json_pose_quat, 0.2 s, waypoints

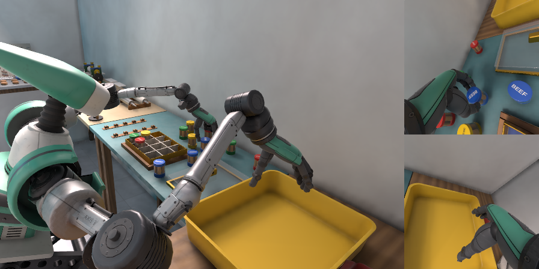R 551 -471 189, 0 0 -100, 87 -50 0, 96, tips 15 -12 123, 21 106 124, 4 106 125, -13 107 122, -28 104 102. L 693 26 73, 0 1 -100, -76 65 1, 36, tips 15 -21 124, 24 -72 125, 6 -71 125, -10 -40 63, -21 -39 57. Base. Camera 81 -819 541, 53 75 -39, 83 -56 4
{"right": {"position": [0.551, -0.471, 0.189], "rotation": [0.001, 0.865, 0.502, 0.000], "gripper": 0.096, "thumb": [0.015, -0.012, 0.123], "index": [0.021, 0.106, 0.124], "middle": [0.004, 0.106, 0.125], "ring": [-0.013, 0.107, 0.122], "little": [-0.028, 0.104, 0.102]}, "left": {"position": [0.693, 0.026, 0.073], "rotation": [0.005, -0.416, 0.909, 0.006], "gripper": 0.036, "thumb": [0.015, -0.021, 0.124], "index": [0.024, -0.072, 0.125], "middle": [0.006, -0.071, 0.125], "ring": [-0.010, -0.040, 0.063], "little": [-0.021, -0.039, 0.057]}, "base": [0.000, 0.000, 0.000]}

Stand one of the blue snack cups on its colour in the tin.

{"right": {"position": [0.550, -0.471, 0.189]}, "left": {"position": [0.683, 0.035, 0.112], "rotation": [0.006, -0.416, 0.909, 0.006], "gripper": 0.021, "thumb": [0.016, -0.030, 0.122], "index": [0.024, -0.067, 0.124], "middle": [0.006, -0.065, 0.124], "ring": [-0.010, -0.040, 0.061], "little": [-0.020, -0.039, 0.055]}}
